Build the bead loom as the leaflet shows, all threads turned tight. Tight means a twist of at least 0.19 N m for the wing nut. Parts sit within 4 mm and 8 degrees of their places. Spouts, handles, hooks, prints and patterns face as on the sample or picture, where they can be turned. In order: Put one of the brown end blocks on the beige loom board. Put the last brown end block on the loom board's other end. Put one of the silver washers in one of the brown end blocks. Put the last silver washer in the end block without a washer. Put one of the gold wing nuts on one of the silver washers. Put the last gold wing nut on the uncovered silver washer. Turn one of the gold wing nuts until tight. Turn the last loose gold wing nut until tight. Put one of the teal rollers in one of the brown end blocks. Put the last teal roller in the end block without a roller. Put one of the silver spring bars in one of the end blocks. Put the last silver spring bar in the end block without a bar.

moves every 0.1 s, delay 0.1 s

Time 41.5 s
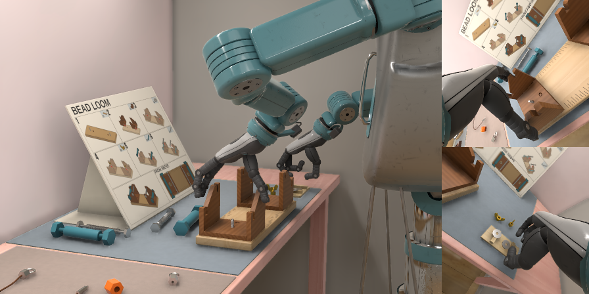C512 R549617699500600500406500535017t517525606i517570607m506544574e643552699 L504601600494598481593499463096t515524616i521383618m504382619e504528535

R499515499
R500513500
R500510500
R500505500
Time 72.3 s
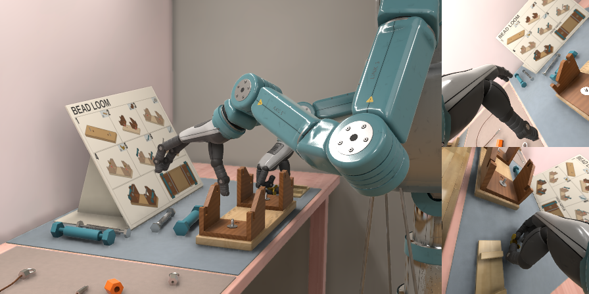C512 R531624690500600500415500447004t518532607i518559608m506543574e618554703 L485585572482598511584521450096t515524616i521383618m504382619e550556492

hold
Rt501504498i501495498m500500497
Rt501504499m500500497
Rm500500497
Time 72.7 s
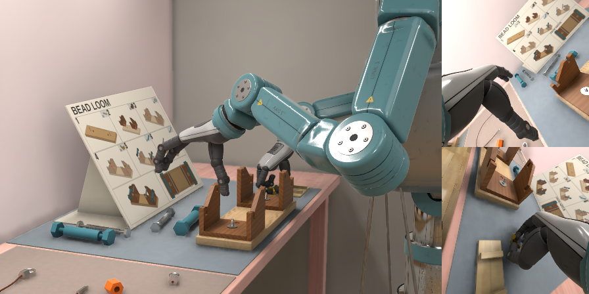C512 R531624690500600500415500447002t518534606i518558608m506543571e618554703 L485585573482598511584521450096t515524616i521383618m504382619e550556492

Rm500500497
Rm500500497
R500499500
R500494500m500500497
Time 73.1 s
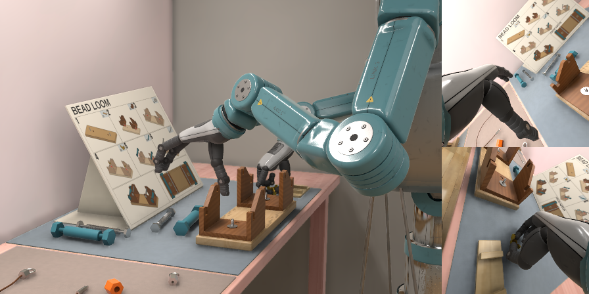C512 R531624690500600500415500447002t518534606i519558608m507543567e618554703 L485585573482598511584521450096t515524616i521383618m504382619e550556492

R500486500500499500500
R500475500500494500500
R500466500500489500500m500501498
R499457499500485500500
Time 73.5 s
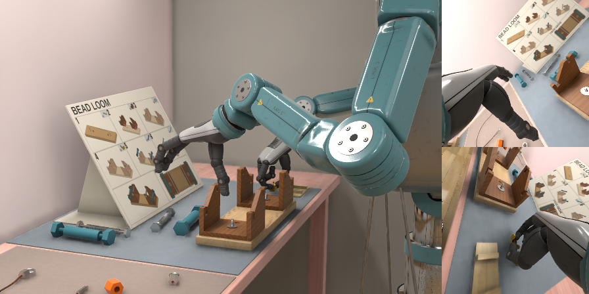C512 R532616690500600500418500443002t518534606i519557608m507543565e618550707 L485585573482598511584521450096t515524616i521383618m504382619e550556492

R499452497500482500500
R498456490500481500500
R497466482499480500500
R495479472499480499500
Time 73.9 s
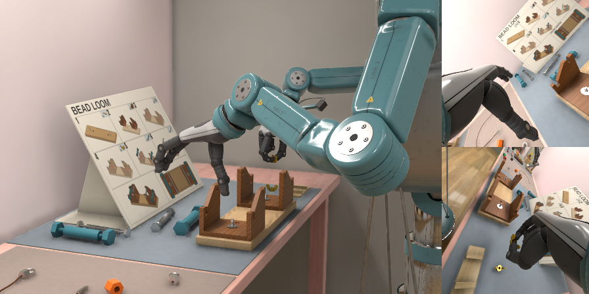C512 R531598687500600501435500424002t518534606i519557608m507544563e614545711 L485585573482598511584521450096t515524616i521383618m504382619e550556492

R493488463500480499500
R492495457500481500500
R491499455500481500500
R491500455500480500500
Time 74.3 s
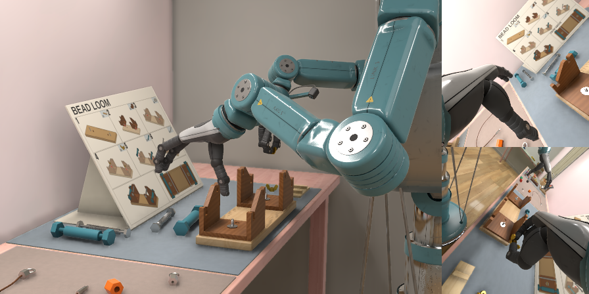C512 R528594672500600500459500409002t518534606i519557608m507544563e603548707 L485585572482598511584521450096t515524616i521383618m504382619e550556492

R491501456500480500500
R493505461499482500500
R494511469499484500500
R497520481500485500500
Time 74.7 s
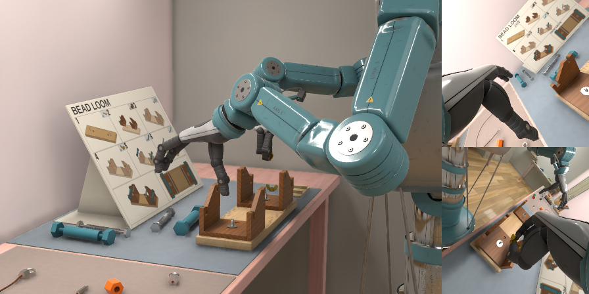C512 R525595655500600500486500401002t518534606i519557608m507544563e591551699 L485585572482598511584521450096t515524616i521383618m504382619e550556492

R498527491500486500500
R500528497500489500500
R500522499500492500500
R500513500
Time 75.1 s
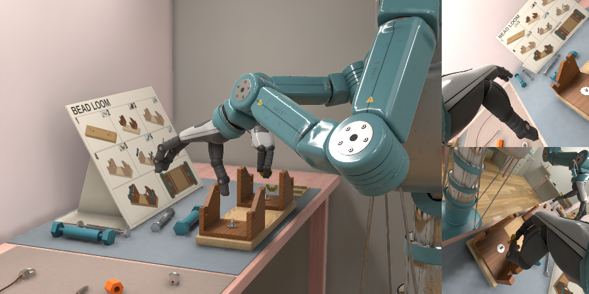C512 R524606651500600500504500400002t518534606i519557608m507544563e586553694 L485585573482598511584521450096t515524616i521383618m504382619e550556492

hold
hold
hold
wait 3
R500504500
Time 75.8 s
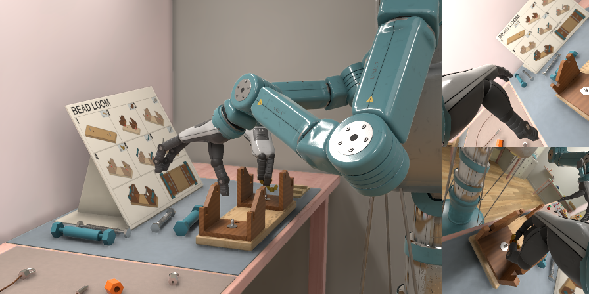C512 R524608651500600500506500400002t518534606i519557608m507544563e586553693 L485585572482598511584521450096t515524616i521383618m504382619e550556492

R501507500
R501509499
R500508499
R499506500
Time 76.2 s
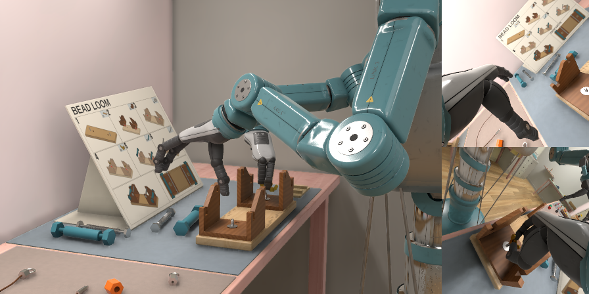C512 R524611651500600500506500400002t518534606i519557608m507544563e586554692 L485585573482598511584521450096t515524616i521383618m504382619e550556492

R500505501
R500504500
R500504500
hold
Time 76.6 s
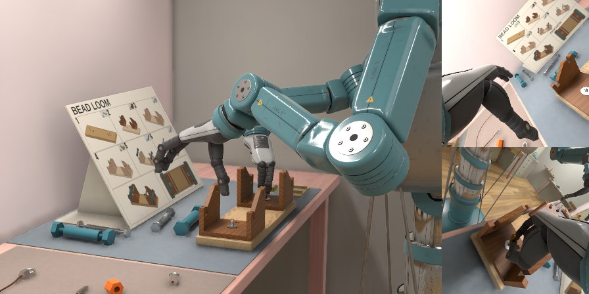C512 R524613651500600500506500400002t518534606i519557608m507544563e586555692 L485585573482598511584521450096t515524616i521383618m504382619e550556492

hold
hold
R500504500
R500507500
